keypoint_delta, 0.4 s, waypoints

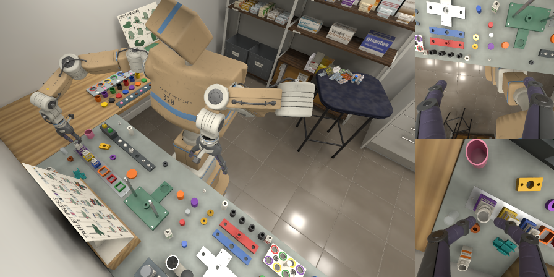R -709 973 693, 0 100 0, 97 0 -24, 30, tips 0 -23 146, 0 23 146. L 27 686 402, 0 100 0, -87 0 48, 126, tips 0 75 146, 0 -74 147. Base. Camera 1081, 3 80 60, 100 -4 0

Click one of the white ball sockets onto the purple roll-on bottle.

R500500500512500497487500504t500508500i500494500 L500500500 B500500500
